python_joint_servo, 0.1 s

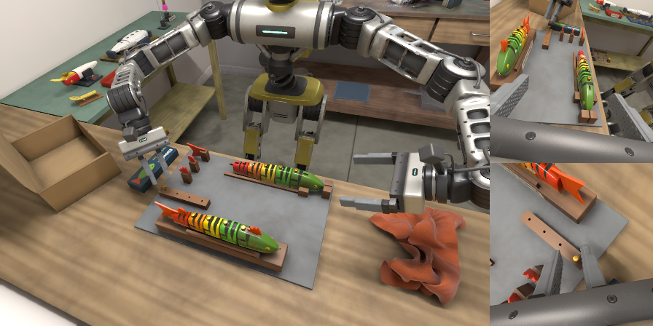R joints 68 45 -62 88 -100 71 -12, 566 -180 84, 34 39 -86, 76 -65 0, 26. L joints 81 52 -81 53 -28 96 -95, 508 276 165, -12 -92 -38, -99 13 0, 110. Torso joints 395. Base. Camera 899 217 595, -63 -29 -72, -34 94 -7
right.servo_j([1.186, 0.787, -1.082, 1.541, -1.739, 1.231, -0.211])
right.gripper.move(0.026)
left.servo_j([1.406, 0.916, -1.420, 0.918, -0.488, 1.675, -1.663])
left.gripper.move(0.110)
torso.move(0.395)
base.move(0.000, 0.000, 0.000)

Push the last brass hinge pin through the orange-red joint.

right.servo_j([1.182, 0.787, -1.084, 1.537, -1.744, 1.225, -0.209])
